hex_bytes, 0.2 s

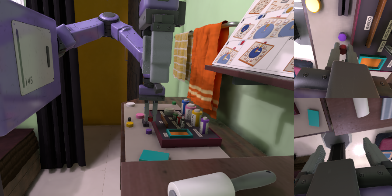R 14 35 337, 0 100 0, 14 0 -99, 94. L 24 250 679, 0 100 0, 100 0 2, 18. Base. Camera 333, 1 25 97, 100 -4 0

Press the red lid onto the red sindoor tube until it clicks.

8008008008008008000008EFA04753800800800FEB800800800
